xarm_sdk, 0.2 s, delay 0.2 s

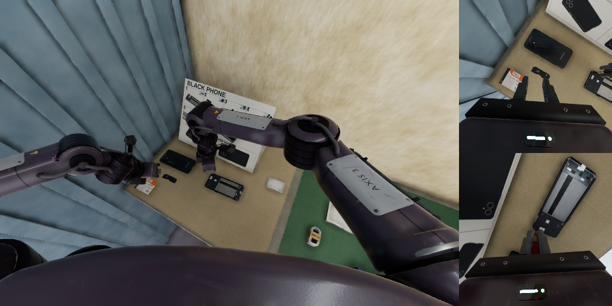R 470 117 905, 0 -1 -100, -98 -20 0, 10. L 403 322 971, 45 4 -89, 9 -100 0, 30. Base. Head 5 54. Camera 126 9 1509, 58 5 -81, 9 -100 0
right.set_servo_cartesian([470.2, 117.0, 905.3, 179.9, -0.5, -78.7])
right.set_gripper_position(81)
left.set_servo_cartesian([403.2, 321.5, 970.8, -179.9, -26.9, 4.8])
left.set_gripper_position(229)
base.move(0.0, 0.0, 0.0)
head.move(5.1, 54.0)

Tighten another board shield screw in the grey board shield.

right.set_servo_cartesian([470.7, 116.7, 898.5, 179.8, -0.2, -129.5])
right.set_gripper_position(1)
left.set_servo_cartesian([403.7, 321.6, 970.6, -179.8, -26.8, 4.8])
base.move(-0.1, -0.1, 0.0)
head.move(5.2, 54.0)
